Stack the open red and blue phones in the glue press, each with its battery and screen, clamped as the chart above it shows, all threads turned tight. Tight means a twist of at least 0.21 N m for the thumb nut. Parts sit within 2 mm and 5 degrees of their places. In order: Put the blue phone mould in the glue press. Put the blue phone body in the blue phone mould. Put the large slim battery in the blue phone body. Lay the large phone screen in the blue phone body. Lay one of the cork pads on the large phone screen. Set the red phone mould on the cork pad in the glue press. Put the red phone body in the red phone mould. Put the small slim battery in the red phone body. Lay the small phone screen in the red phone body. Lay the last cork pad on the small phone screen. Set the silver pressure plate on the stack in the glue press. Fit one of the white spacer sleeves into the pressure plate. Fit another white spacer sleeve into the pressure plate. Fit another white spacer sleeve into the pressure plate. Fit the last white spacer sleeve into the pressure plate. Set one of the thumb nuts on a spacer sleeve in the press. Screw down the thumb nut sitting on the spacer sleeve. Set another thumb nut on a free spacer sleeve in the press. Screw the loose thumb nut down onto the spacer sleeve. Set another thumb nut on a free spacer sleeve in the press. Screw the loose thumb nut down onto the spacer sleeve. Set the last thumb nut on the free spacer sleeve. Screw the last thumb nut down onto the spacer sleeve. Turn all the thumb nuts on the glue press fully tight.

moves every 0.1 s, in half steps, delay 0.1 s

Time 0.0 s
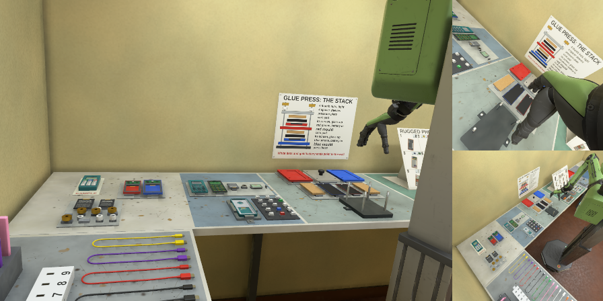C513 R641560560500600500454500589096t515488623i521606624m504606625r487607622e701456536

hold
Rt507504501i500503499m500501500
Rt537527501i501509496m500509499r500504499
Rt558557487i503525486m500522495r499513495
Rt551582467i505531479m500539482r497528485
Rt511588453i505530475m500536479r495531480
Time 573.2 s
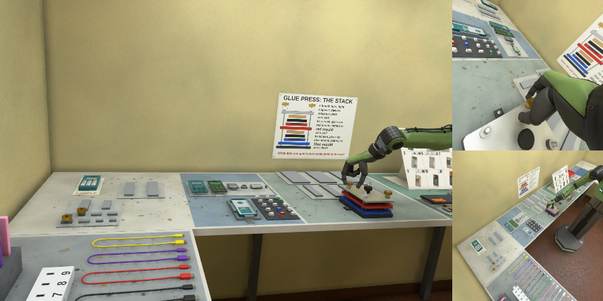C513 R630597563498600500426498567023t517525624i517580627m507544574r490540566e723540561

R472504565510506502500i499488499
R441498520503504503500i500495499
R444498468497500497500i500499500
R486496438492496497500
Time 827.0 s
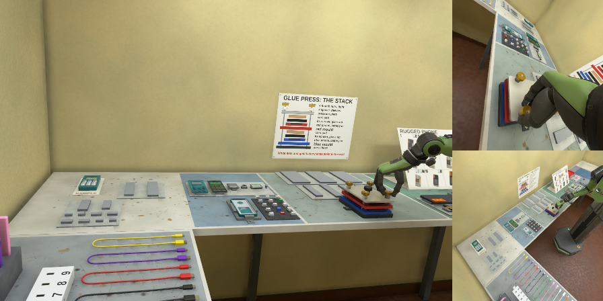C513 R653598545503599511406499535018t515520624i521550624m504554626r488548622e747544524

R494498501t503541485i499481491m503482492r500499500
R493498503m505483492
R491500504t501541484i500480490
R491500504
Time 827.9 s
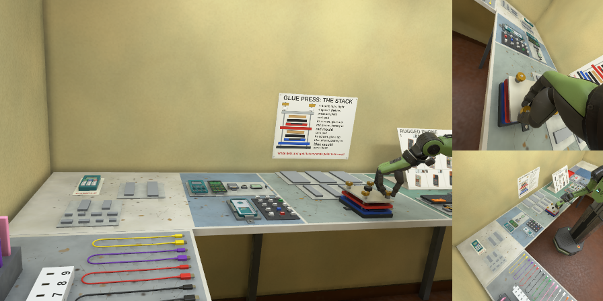C513 R652598545503599511407499535016t517520624i521548624m502552626r488547622e747545524

R497500503490518507500t500499500i500501500m500501500r500501500
R499500503490518507500t501498500i501502500m500502500r500503500
R501500502489516505500t501498499i500504500m499503499r500504500
R503498501490516507500t501498499i500508500m499507499r500508500
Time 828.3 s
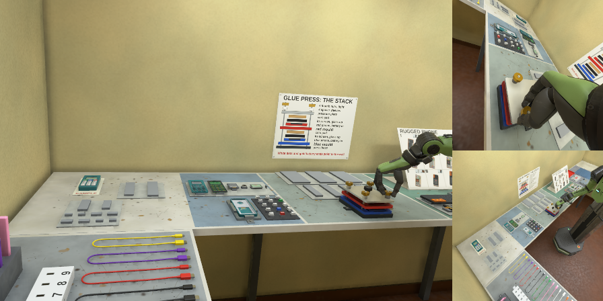C513 R652598545500600503412499547021t516516625i520550624m502554627r488549621e747544526

R504498500490516507500t500494499i500518501m499521498r500521500
R505498502490516507500t499491500i500521501m501522499r499524501
R504500500492514506500t499496501i500520502m501514500r499517500
R504500498492510506500t499502501i500512501m503508501r500512500
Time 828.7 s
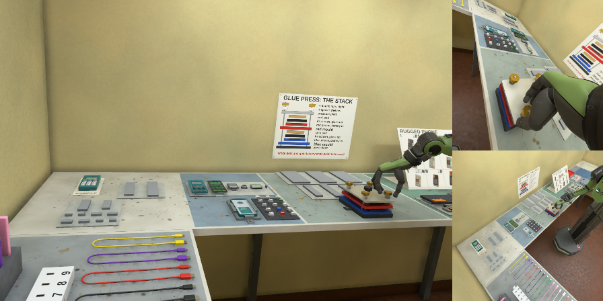C513 R653598545495600495418499557048t516509624i520569625m501574625r487571622e749542527

R504498498494510505500t499506500m502503500
R504498498494510505500m502502500
Rt500503500
R499500498498502501500
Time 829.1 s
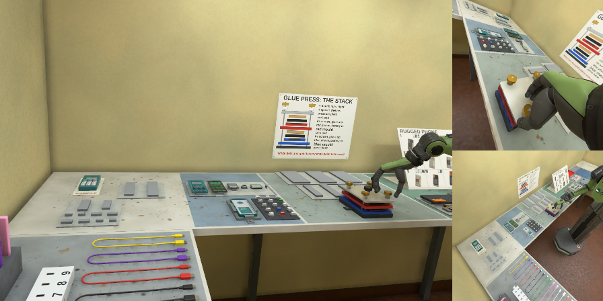C513 R653597544491599491422499562050t515514624i520578626m504578625r487579622e751541528

hold
hold
R500500500
hold
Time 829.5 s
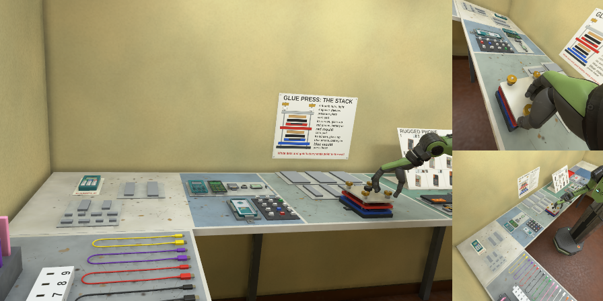C513 R653597544491599490422499562049t515515624i520578626m504578625r487579622e751541528

hold
R504500494
R509498490499498503500
R510498489499498503500
R511500491
R509500491499500498500
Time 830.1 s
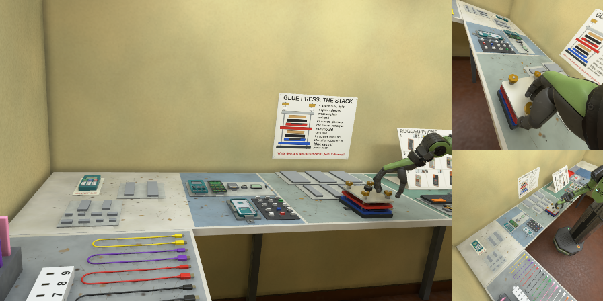C513 R655597543490599490421498562049t515515624i520578626m504578625r487579622e753540527

R510500493
R509502496500500500500
R509502496498500501500
R511502495
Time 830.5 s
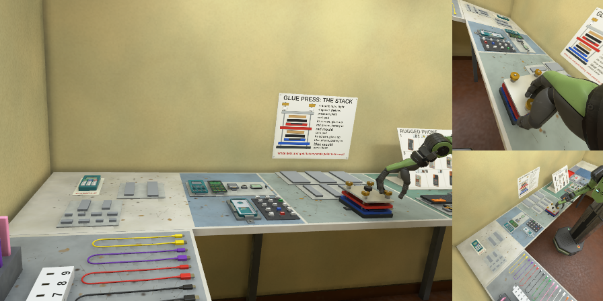C513 R657597541490599489421499561049t515515624i520578626m504579625r487579622e754539527

R511502495
R509502496
Rm500494499
Rm500492499
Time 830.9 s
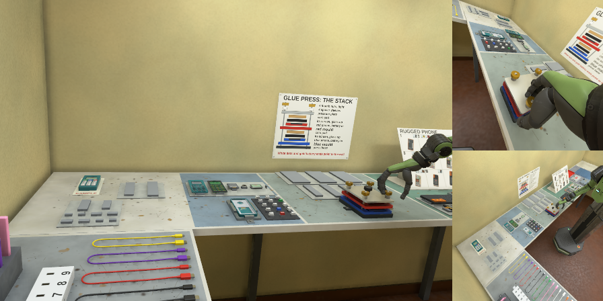C513 R658597541490599488421500561051t515515624i520578626m504584626r487579622e756538527

R504502500m500491499
Rm500490499
Rm499489499
Rm499489498
Rm499488498
R504502498m500487498
